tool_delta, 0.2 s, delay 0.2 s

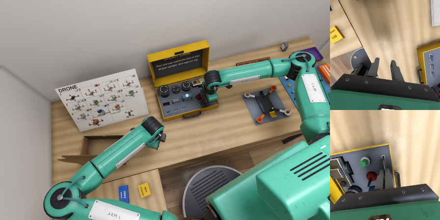R 158 1003 497, 0 100 0, 25 0 -97, 2. L -107 944 252, 0 100 0, 27 0 96, 32. Base. Camera 1097, -7 91 40, 100 8 0

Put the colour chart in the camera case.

R500500530500500500498 L501501501 B500500500
